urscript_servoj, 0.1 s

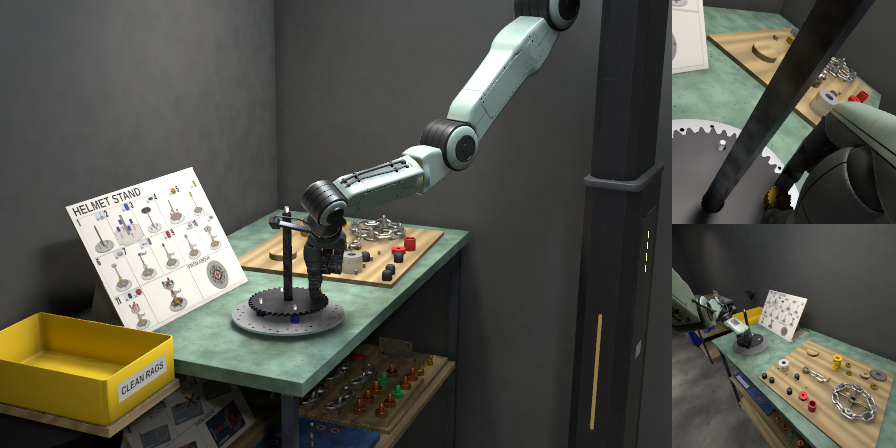R joints -68 41 44 -31 -110 135, 400 476 66, 10 0 -99, 35 -93 4, 9, tips 20 36 148, 21 75 150, 8 54 76, -13 51 68. Torso joints 777. Camera -607 2163 763, 48 -84 -27, -87 -49 0
servoj([-1.1875, 0.7123, 0.7592, -0.5382, -1.9128, 2.3584])
rq_move(235)
set_thumb([0.020, 0.036, 0.148])
set_index([0.021, 0.075, 0.150])
set_middle([0.008, 0.054, 0.076])
set_ring([-0.013, 0.051, 0.068])
set_torso([0.777])

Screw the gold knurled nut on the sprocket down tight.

servoj([-1.1681, 0.8097, 0.5711, -0.4616, -1.9002, 2.5188])
rq_move(255)
set_thumb([0.022, 0.044, 0.146])
set_index([0.022, 0.067, 0.148])
set_ring([-0.014, 0.051, 0.068])
